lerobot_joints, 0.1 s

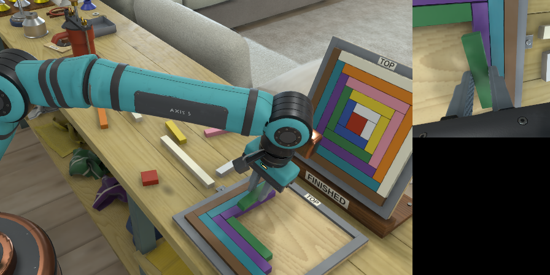R joints 39 30 66 9 95 -55, 743 -504 68, -7 24 -97, -27 93 25, 20. Base. Camera 329 -1047 719, 37 71 -60, 88 -47 -1
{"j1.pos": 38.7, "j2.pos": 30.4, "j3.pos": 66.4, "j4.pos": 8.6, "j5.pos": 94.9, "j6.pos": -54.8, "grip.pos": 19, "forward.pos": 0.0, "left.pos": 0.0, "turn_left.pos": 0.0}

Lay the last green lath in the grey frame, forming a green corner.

{"j1.pos": 40.0, "j2.pos": 30.9, "j3.pos": 66.6, "j4.pos": 10.1, "j5.pos": 94.1, "j6.pos": -49.1, "grip.pos": 0, "forward.pos": -0.2, "left.pos": 0.2, "turn_left.pos": 0.0}
